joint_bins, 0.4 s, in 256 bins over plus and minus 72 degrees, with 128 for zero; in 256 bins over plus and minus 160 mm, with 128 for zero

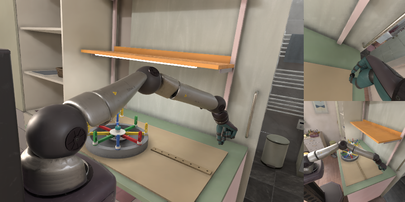R joints 1 77 -51 46 62 37 -15, 781 -248 68, 0 0 -100, 88 -47 0, 2, tips 15 33 124, 17 57 126, 6 44 67, -10 40 59, -21 40 54. Torso joints 726. Base. Camera -179 -339 483, 86 45 -26, 48 -87 8

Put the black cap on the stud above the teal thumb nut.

111 101 139 166 136 122 87 0 128 128 128 128 128 128 128 128 126 128 129 126 128 129 126 127 128 128 128
